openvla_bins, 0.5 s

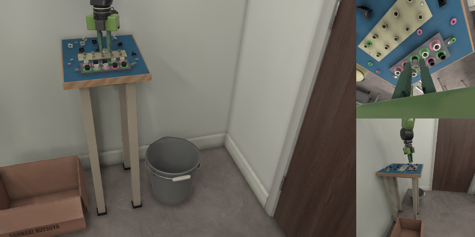R -276 -254 1283, -2 87 50, 99 7 -8, 19. Camera 1401, 4 -81 -58

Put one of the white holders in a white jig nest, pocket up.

113 150 104 71 91 103 35
